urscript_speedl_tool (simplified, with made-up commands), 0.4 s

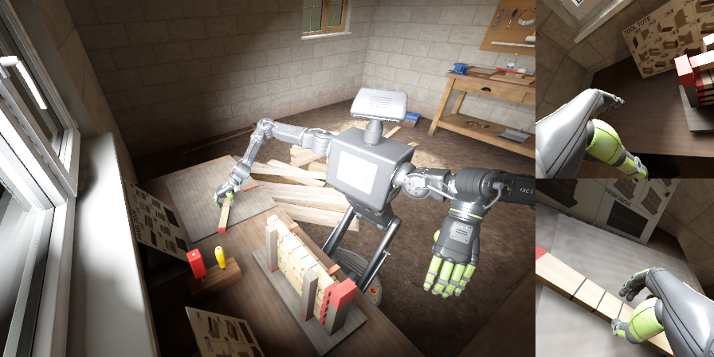R -247 847 944, 0 100 0, -100 0 -1, 38, tips 16 23 124, 23 76 125, 6 76 125, -10 40 65, -21 39 59. L 382 535 350, 0 100 0, 55 0 84, 96, tips 15 12 123, 21 -106 124, 4 -106 125, -13 -107 122, -28 -104 102. Base. Camera 896, -2 59 81, 100 3 0

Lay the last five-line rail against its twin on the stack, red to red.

right: speedl(in_tool([-0.001, 0.000, 0.024, 0.00, 0.01, 0.00]), a=5)
right: rq_move(136)
right: set_thumb([-0.003, -0.024, 0.003])
right: set_index([0.000, 0.007, 0.003])
right: set_middle([0.000, 0.005, 0.003])
right: set_ring([0.000, 0.001, 0.004])
right: set_little([0.000, 0.000, 0.002])
left: speedl(in_tool([0.000, 0.000, 0.000, 0.00, 0.00, 0.00]), a=5)
left: rq_move(0)
left: set_thumb([0.000, 0.000, 0.000])
left: set_index([0.000, 0.000, 0.000])
left: set_middle([0.000, 0.000, 0.000])
left: set_ring([0.000, 0.000, 0.000])
left: set_little([0.000, 0.000, 0.000])
set_base([0.000, 0.000, 0.000])
